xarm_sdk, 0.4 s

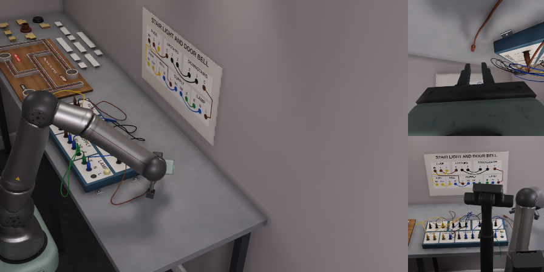R 514 -56 78, 47 66 -59, -81 58 0, 25. Base. Camera -151 -1177 1168, 49 64 -59, 83 -55 9
arm.set_servo_cartesian([514.4, -55.7, 78.2, 179.5, 53.6, -125.9])
arm.set_gripper_position(196)
base.move(0.0, 0.0, 0.0)

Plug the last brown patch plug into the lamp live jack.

arm.set_servo_cartesian([514.5, -57.5, 56.7, 180.3, 57.9, -129.7])
base.move(0.0, -0.1, 0.0)
